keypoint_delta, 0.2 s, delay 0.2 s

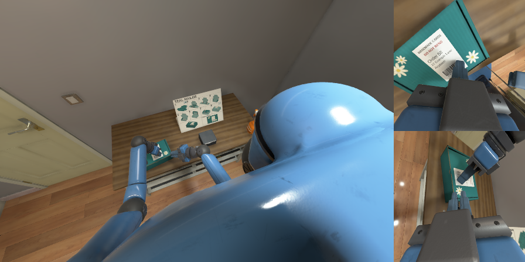R -150 770 327, -83 54 17, -34 -71 62, 8. L -252 823 350, 23 97 12, 94 -18 -30, 0. Base. Camera 908, 0 84 54, 100 0 0

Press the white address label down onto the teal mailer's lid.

R500501501501503497498496502 L500494500500499500500499500 B500500500
